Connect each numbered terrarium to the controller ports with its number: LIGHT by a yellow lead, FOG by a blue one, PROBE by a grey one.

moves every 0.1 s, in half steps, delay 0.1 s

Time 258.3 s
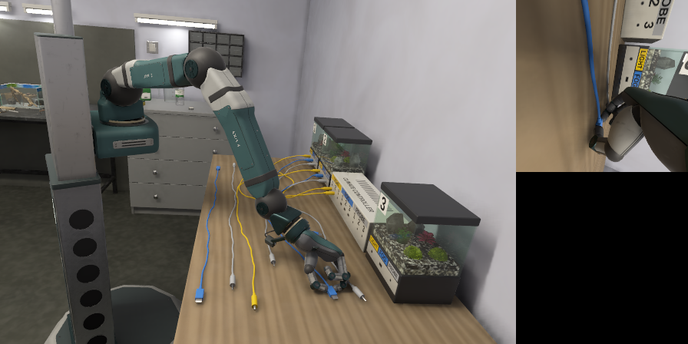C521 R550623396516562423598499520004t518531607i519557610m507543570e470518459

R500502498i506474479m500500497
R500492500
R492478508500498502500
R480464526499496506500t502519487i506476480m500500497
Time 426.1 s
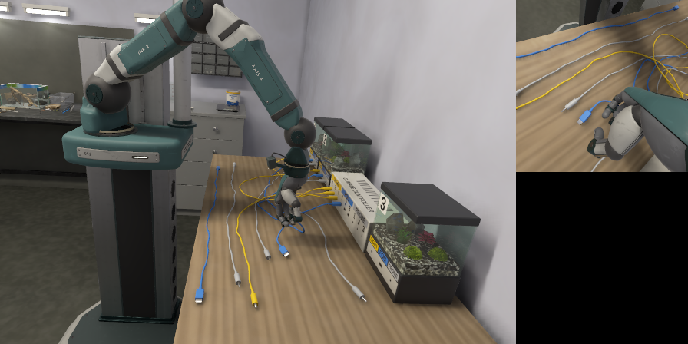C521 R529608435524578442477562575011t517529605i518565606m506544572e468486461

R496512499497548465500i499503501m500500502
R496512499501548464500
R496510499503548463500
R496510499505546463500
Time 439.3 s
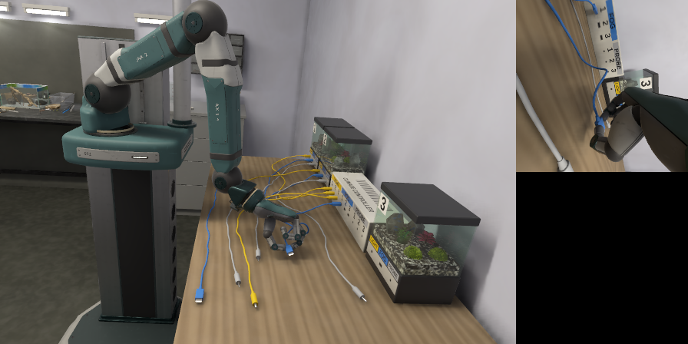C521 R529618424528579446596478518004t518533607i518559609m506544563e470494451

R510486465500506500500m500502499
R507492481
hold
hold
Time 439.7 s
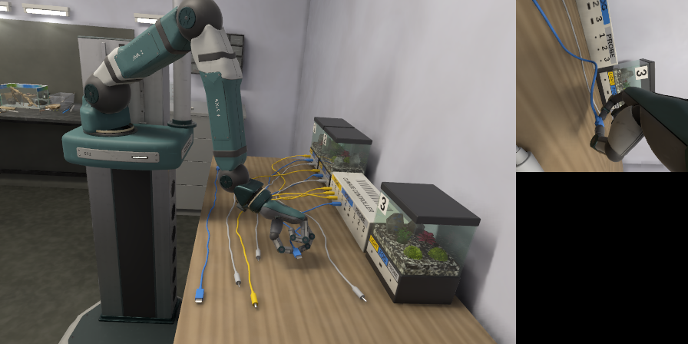C521 R532615417525579445597478514004t517533606i521559609m506545562e468492449

hold
R499500498
hold
R502500499499498503500
R504500501495494510500
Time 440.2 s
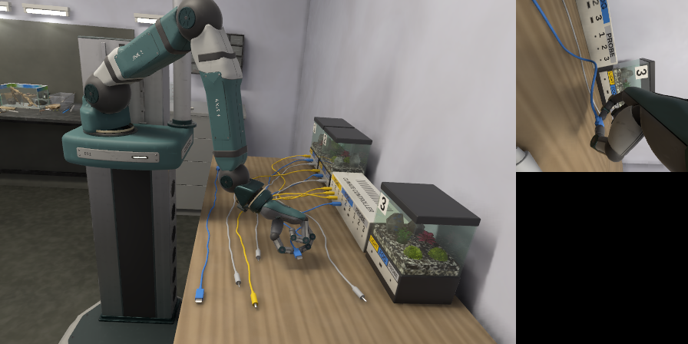C521 R532615416525579445597479514004t517533606i521559609m506546562e468492449

R513500502490488520500
R521502502484480530500
R525504500482472537500
R527504500480468542500t502511495i500486491m500499501
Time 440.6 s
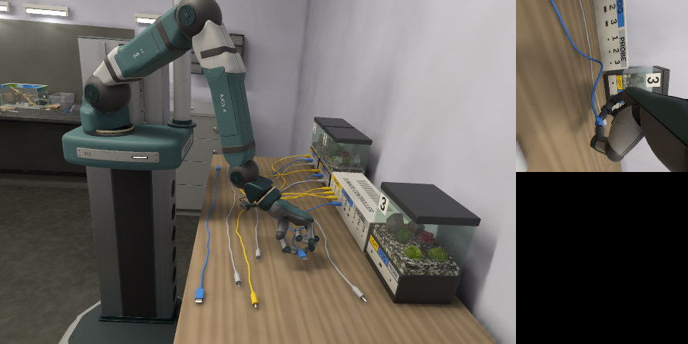C521 R535615416519578440596497526004t517533606i521559609m506546562e467491450

R527502500480464544500t502514493i500484489
R527500500482462541500t503517491i502482487
R528502502484460541500t503520488i505480486
R528504502487460540500t503522486i505479484
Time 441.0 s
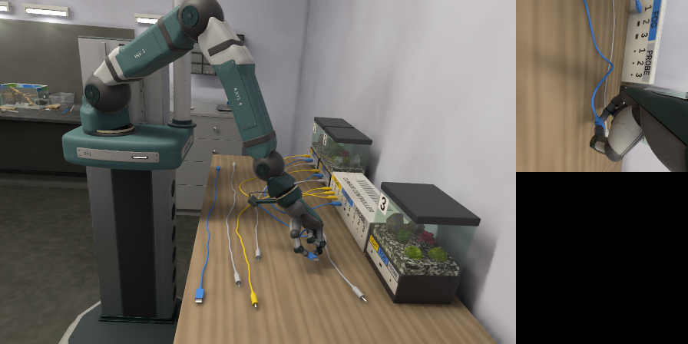C521 R541615416513573433582531549004t518533607i518559609m506545563e468491452

R527506506490464535500t503524484i506477482
R527510512493468525500
R522516518495478516500
R517518522498486507500
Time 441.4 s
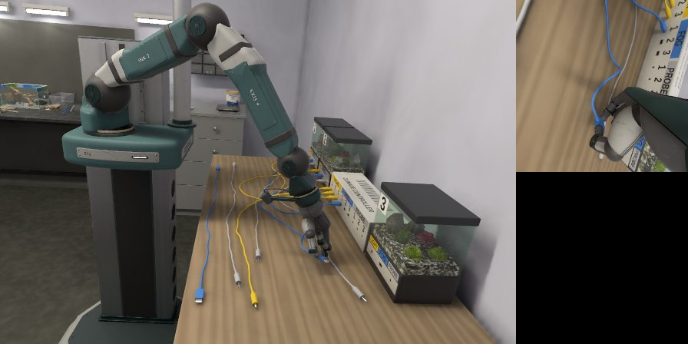C521 R547617417514571431558551564004t518533607i518559609m506545563e472495453

R512516519t502523485i505478483
R506512513500498500500t502519489i504481487m500501499
Rt501515491i503484489m500501498
Rt501511494i503488492
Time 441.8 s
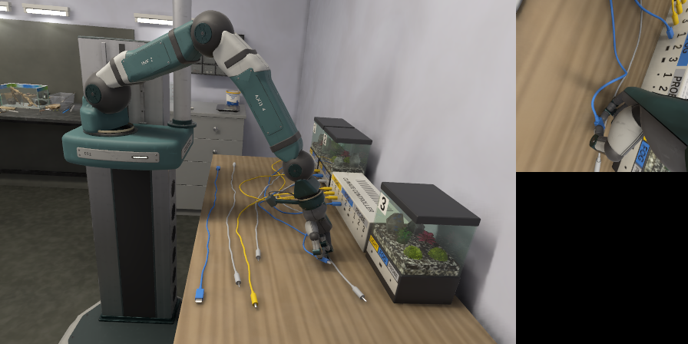C521 R549620420515571431554552566005t518533607i519559609m506545562e474499454

R501500502i502488492
Rm500500501
Rt502512494i498487491
Rt502511495i499487492
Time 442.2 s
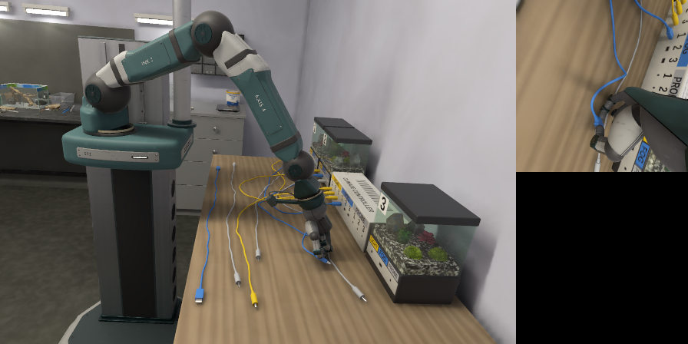C521 R549620421515571431554552566004t517533606i522559609m506546561e474499455

Ri500488492
hold
hold
hold
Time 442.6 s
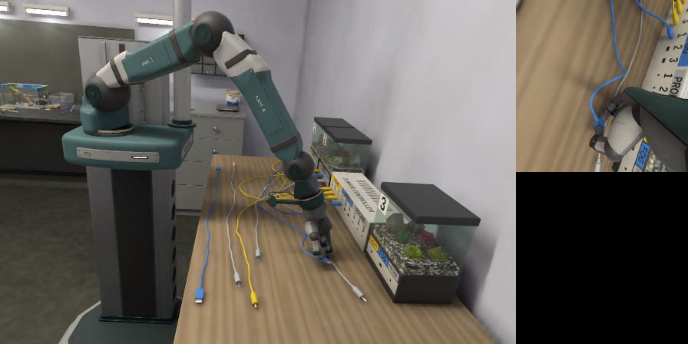C521 R549621421515571431554552566005t518532607i518559608m506546562e474499455

hold
hold
Rt501508495i502491495
R500498500t500503499i500497499
Rt500499500i500501500
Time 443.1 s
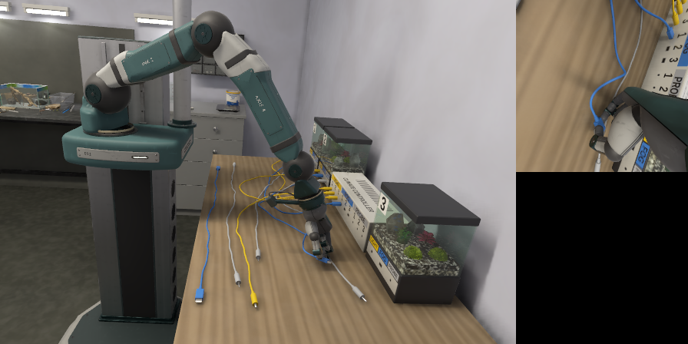C521 R549620421515571431554552566005t518532607i518559608m506546562e474499455

R500498500t500496501i500504500
R499492498t500494501i499507500m500500501
R497484499t500493501i499509500m500499505
R494472500t499496499m500498507
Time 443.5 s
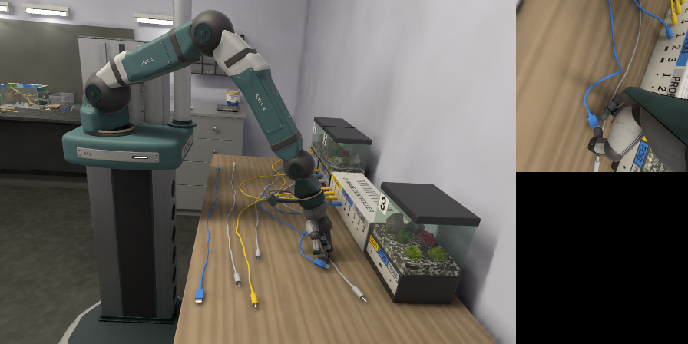C521 R549619420515571431554552566012t518528608i518564608m506546563e474499455

R489462499t499499498m500499506
R477454499500502500500m500500506
R464454499m500500505
R463464497500504500500m500499504
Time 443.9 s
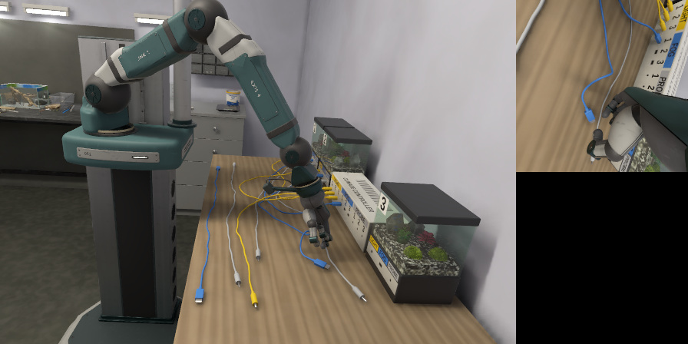C521 R545611421515571431554552566016t517526606i517568608m506544571e470492455

R472476496
R484490497m500500501
R493496498m500500501
R497498499
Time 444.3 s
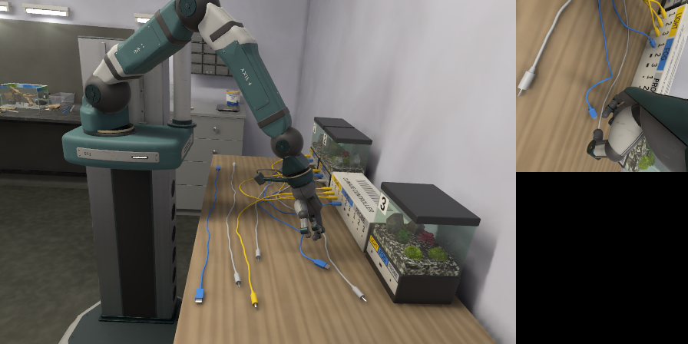C521 R540607420514571431555552565015t517526606i517569608m506543574e466486456

hold
hold
hold
R482500495502506499500t500502500i500498499
R458500488503514497500t500505498i501494497m500500498
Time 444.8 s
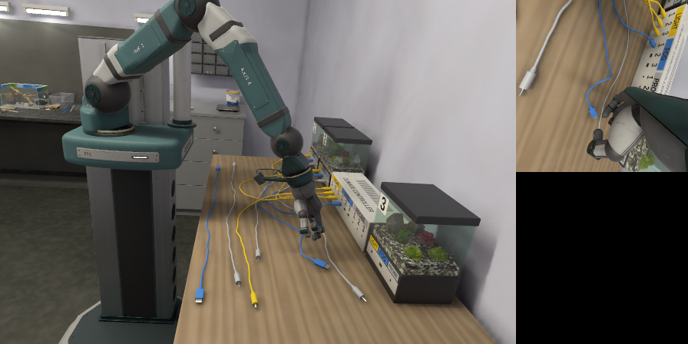C521 R540606420514571431555552565015t517526606i517569608m506543574e465486456

R426498479506524494500t500502500i500497499m500500499
R401498470508534493500t501506498i501494498m500500497
R384496465510540493500t500499501i499502501m500500501
R379496461510544493500i500502501
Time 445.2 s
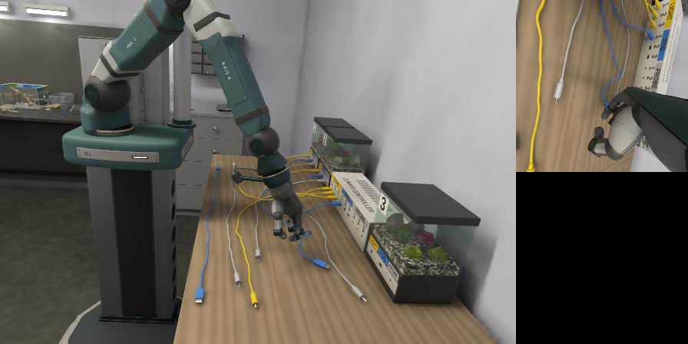C521 R523606415503574433570546555008t517530605i518563606m506543572e459480454

R374498460510546491500
R374498460510548491500
R374498458510550491500
R373498456510552491500
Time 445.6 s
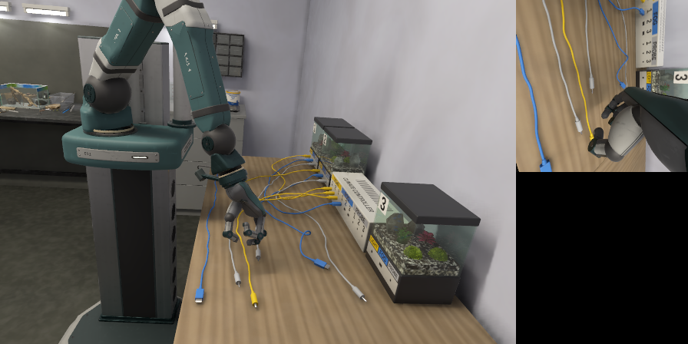C521 R496606408487580441588537531012t517528606i518566607m506543574e448473449

R373496456509554489500
R373496456507556487500
R370498455507558487500
R370498453507560487500
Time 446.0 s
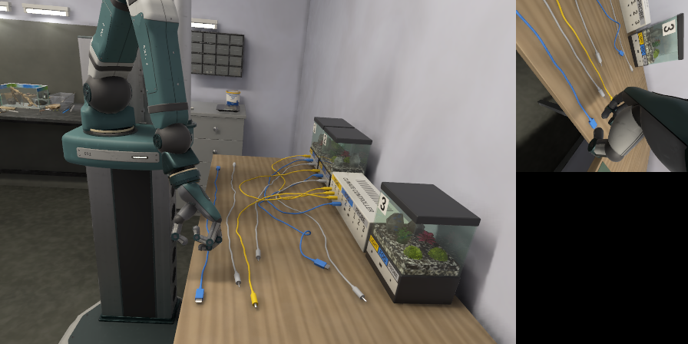C521 R469606400474585455596527495012t517528606i518566607m506543574e437469444

R375498455505558488500
R382496459505554488500
R408498468504542492500
R440498477501528496500
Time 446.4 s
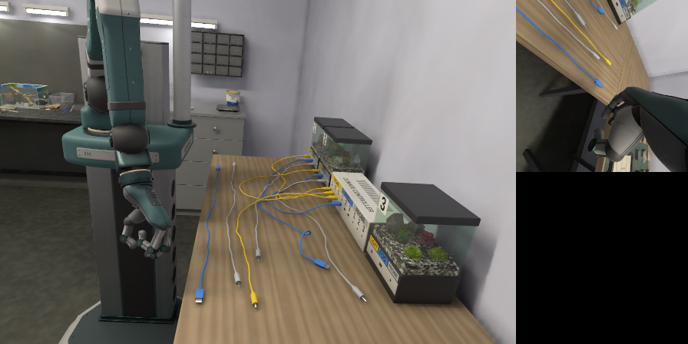C521 R447605394467589469590520461012t517528606i518566607m506543574e425467440

R466500486499514498500
hold
R492500496
R497500499500500500500
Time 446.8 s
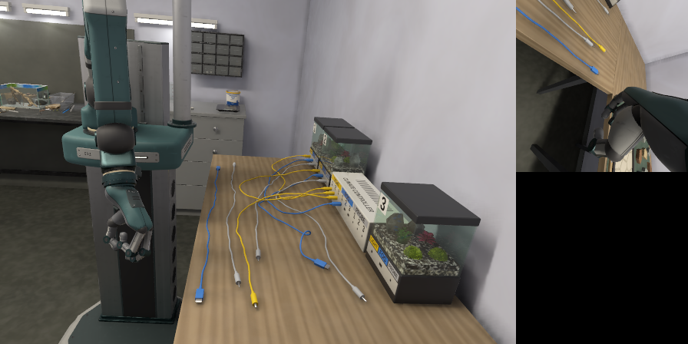C521 R439605391465590474584518449012t517528606i518566607m506543574e421466438

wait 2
B500500501
B499500505
B497500511
B496500517
